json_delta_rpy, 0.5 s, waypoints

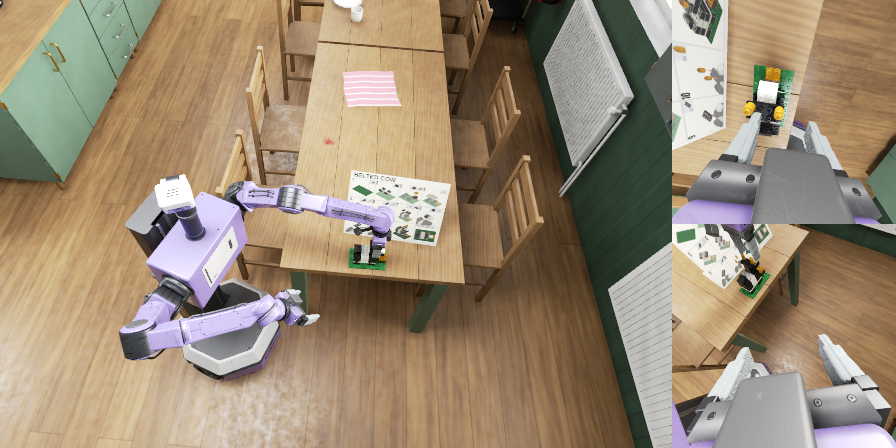R 506 -70 1091, 31 57 -76, 88 -48 0, 94. L 621 340 916, 0 0 -100, 32 -95 0, 63. Base. Camera 772 -557 2431, -19 51 -84, 91 40 4

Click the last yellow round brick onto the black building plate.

{"right": {"position": {"x": 0.0, "y": -0.9, "z": -0.1}}, "left": {"position": {"x": -3.4, "y": -124.2, "z": 48.3}, "rotation": {"roll": -0.3, "pitch": -0.1, "yaw": -18.6}, "grip": 0.75}, "base": {"forward": 0.1, "left": 0.0, "turn_left": 0.0}}
